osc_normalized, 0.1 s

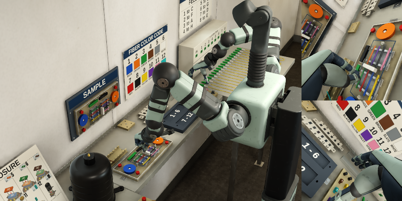R 429 -291 178, 0 1 -100, 100 0 0, 81, tips 13 -10 103, 18 89 104, 3 90 105, -11 90 102. L 439 208 73, 4 -2 -100, -92 40 -5, 0, tips 11 -36 104, 15 -44 105, 6 -37 58, -8 -34 51. Base. Camera -364 1410 1194, 46 -72 -52, -85 -52 -2

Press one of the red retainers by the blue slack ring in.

[0.000, 0.000, 0.000, 0.000, 0.000, 0.000, -1.00, 0.000, 0.000, 0.000, 0.000, 0.000, 0.000, 0.000, 0.000, 0.000, 0.000, 0.000, 0.000, -0.036, 0.124, -0.015, 0.003, -0.001, 0.048, 1.00, 0.000, 0.000, 0.000, 0.000, 0.000, 0.000, 0.000, 0.000, 0.000, 0.000, -0.006, -0.005, 0.000, 0.000, 0.000]
